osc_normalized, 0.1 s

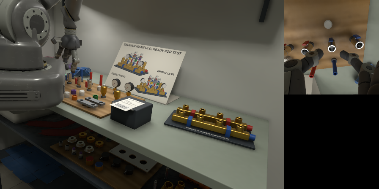R 187 580 105, -1 2 -100, -45 89 2, 41, tips 0 -33 176, 30 123 158, 0 31 178, -30 123 158. Camera 172 -561 330, 36 88 -30, 93 -34 12

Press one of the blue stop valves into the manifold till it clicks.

[-0.001, -0.001, -0.056, -0.015, 0.003, 0.014, 0.47, 0.000, 0.000, 0.000, 0.000, 0.000, 0.000, 0.000, 0.000, 0.000, 0.000, 0.000, 0.000]
